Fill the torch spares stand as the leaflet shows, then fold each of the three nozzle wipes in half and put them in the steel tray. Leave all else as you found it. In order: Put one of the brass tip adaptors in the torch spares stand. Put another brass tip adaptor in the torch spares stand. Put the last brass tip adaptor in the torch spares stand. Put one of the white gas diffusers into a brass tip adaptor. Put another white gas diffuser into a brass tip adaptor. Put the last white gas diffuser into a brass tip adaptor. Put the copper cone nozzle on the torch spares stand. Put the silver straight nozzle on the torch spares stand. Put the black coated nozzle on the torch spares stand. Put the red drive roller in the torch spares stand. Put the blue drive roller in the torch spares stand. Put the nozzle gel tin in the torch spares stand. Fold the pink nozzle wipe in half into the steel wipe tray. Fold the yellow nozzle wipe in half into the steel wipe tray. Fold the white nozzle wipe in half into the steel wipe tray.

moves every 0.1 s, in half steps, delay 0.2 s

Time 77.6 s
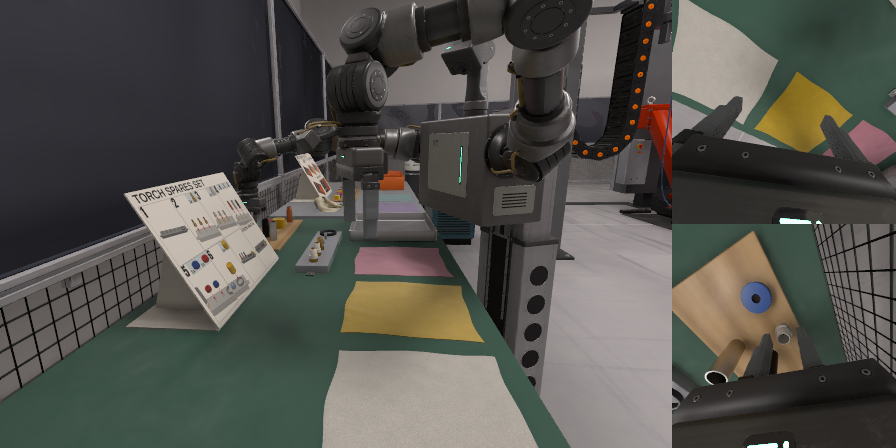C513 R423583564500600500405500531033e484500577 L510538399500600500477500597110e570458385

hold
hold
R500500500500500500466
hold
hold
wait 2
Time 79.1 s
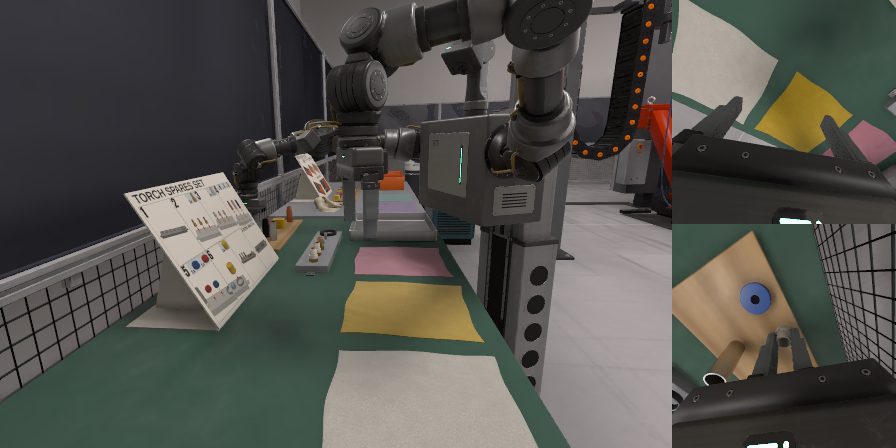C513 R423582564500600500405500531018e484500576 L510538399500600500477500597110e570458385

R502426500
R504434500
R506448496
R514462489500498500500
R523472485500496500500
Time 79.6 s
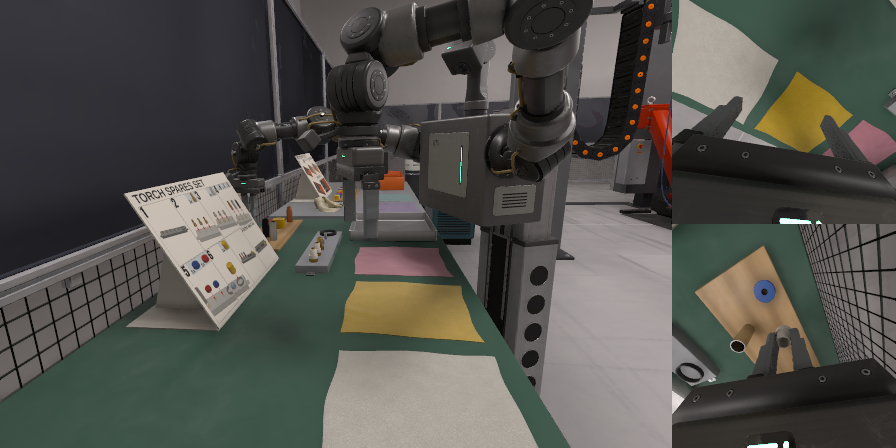C513 R423564564500600500405500531018e486489575 L510538399500600500477500597110e570458385

R533482480500496500500
R543492474500494498500
R554496463500492498500
R568498453500490500500e514466547
R580498446498490500500e514468543
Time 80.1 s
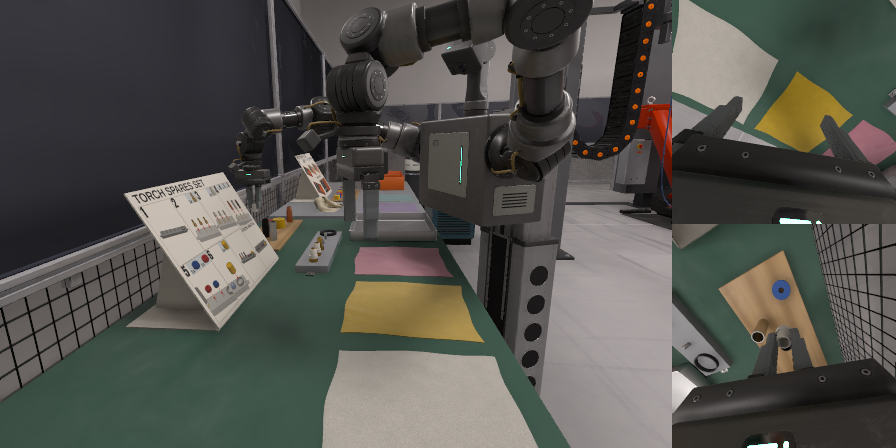C513 R430558560500600500404500528018e489481581 L510538399500600500477500597110e570458385

R587498442498488500500
R587498442500488498500
R587498440500488498500
R587502440500488498500e510476494
R587502440500488498500e511472485
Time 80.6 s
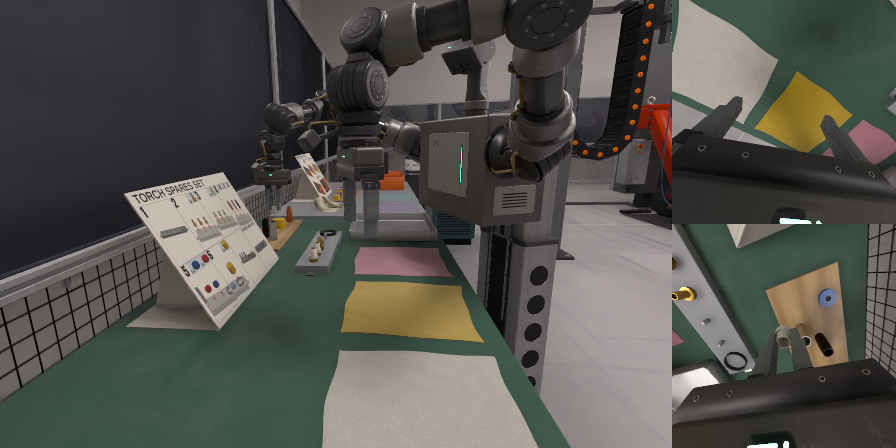C513 R450557546499600500402499518018e492474590 L511538399500600500477500597110e570458385

R587500440500492498500e507480478
R583500438498494498500
R573500442
R562502449
R548504460
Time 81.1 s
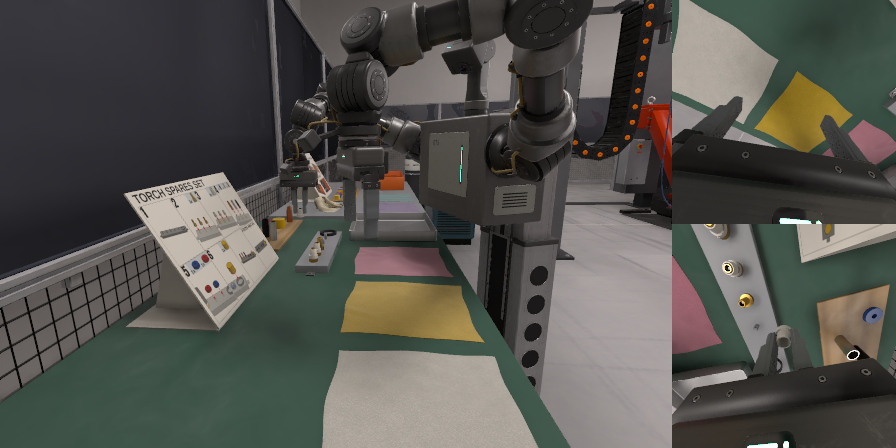C513 R473557530499600500400499510018e494469586 L511538399500600500477500597110e570458385

R537508468
R525516477
R519526485
R510536492
R504544498
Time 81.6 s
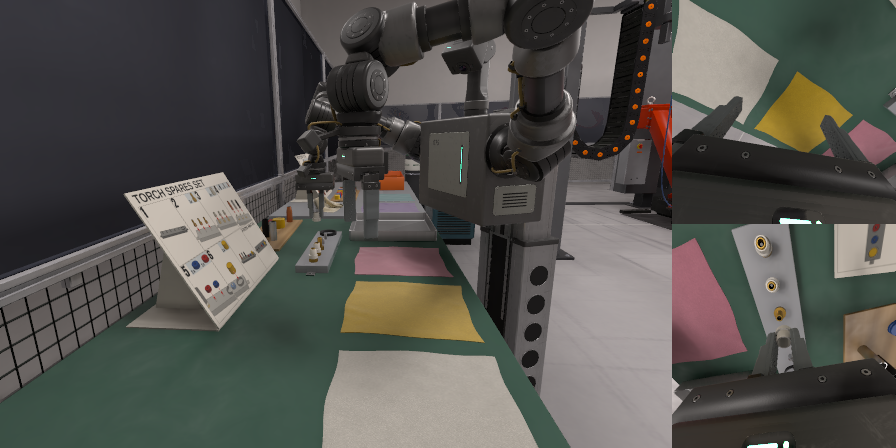C513 R485559520500600500400500509018e493470578 L511538399500600500477500597110e570458385

R500540500
R500530500
R500516500
hold
hold
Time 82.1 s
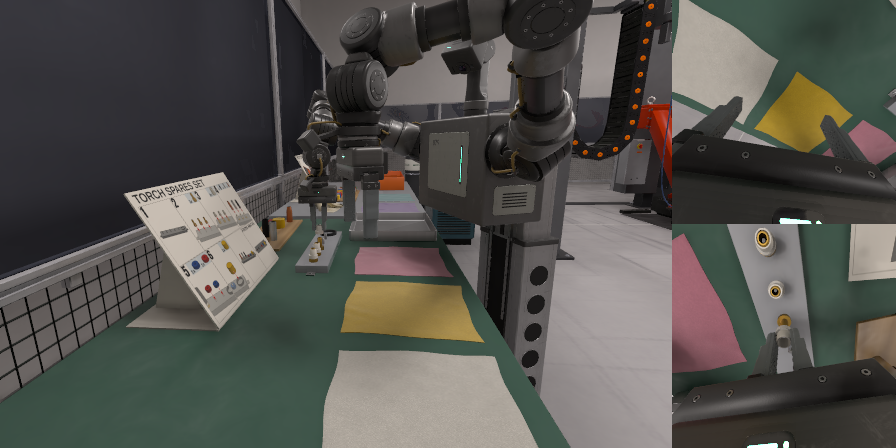C513 R486569519500600500400500509018e490476576 L510538399500600500477500597110e570458385

hold
R500502500
R500508500
R500512500502500500500
R500512500
R500510500
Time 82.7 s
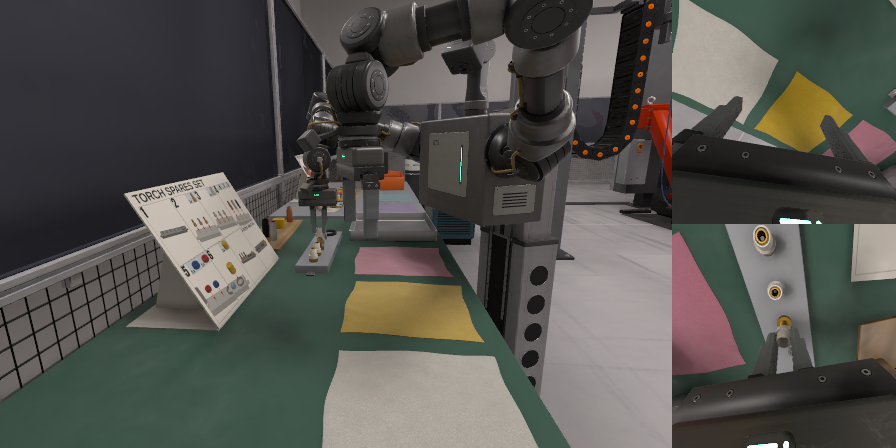C513 R486571519500600500400500509018e490477576 L510538399500600500477500597110e570458385

R500510500
R500512500
R500512500
R500512500
R500512500
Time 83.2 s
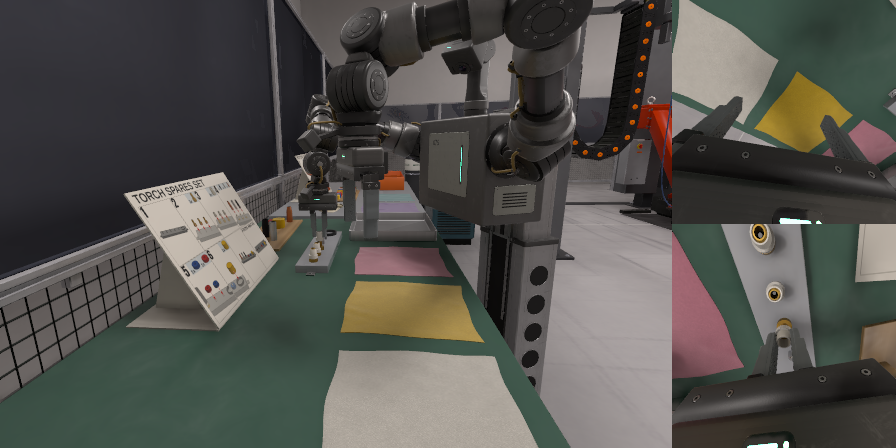C513 R486574519500600500400500509018e489479575 L510538399500600500477500597110e570458385

R500512502
R500510502
R500510500
R500508500
R500506500
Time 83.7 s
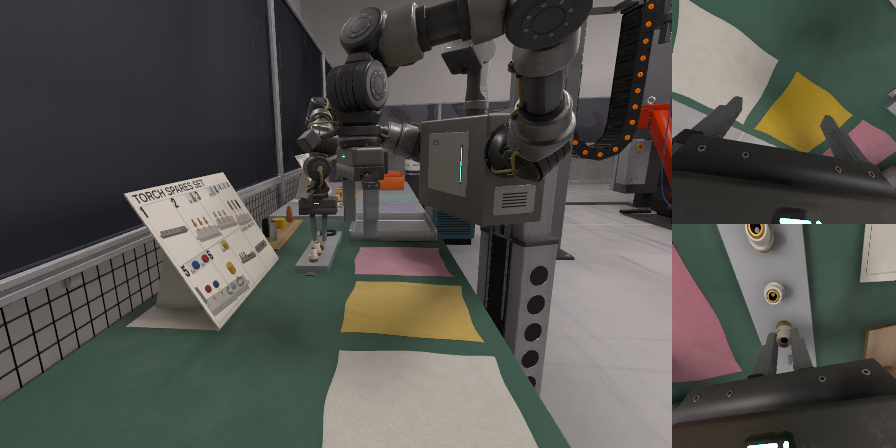C513 R486577519500600500400500509018e489482575 L510538399500600500477500597110e570458385

R500504500
R502504500
hold
R500502502
hold
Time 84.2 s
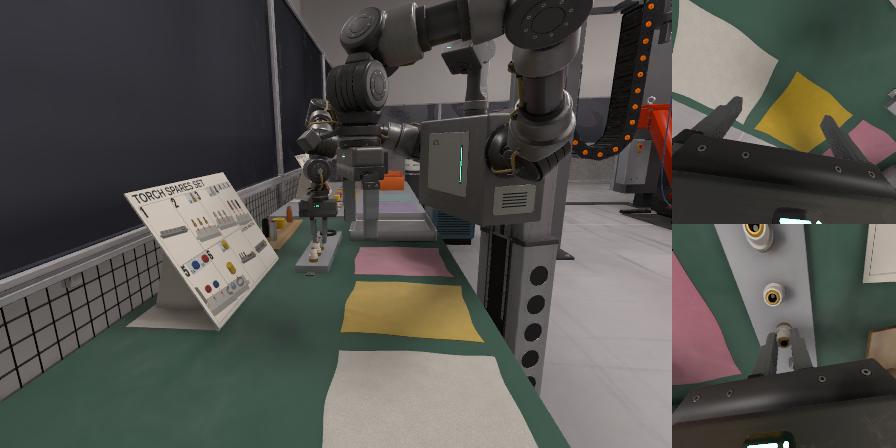C513 R486578519500600500400500509018e488483574 L510538399500600500477500597110e570458385

hold
hold
R500502500500500500515
hold
hold
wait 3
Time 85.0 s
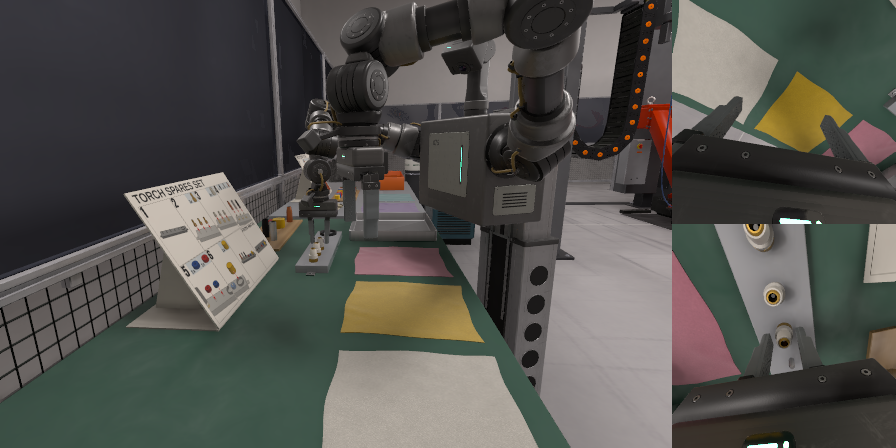C513 R486579519500600500400500509033e488483574 L510538399500600500477500597110e570458385

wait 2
R500490500500500500506e504488500
R500476500e508476502
R500460500
R500448502
R500446504
R498450506
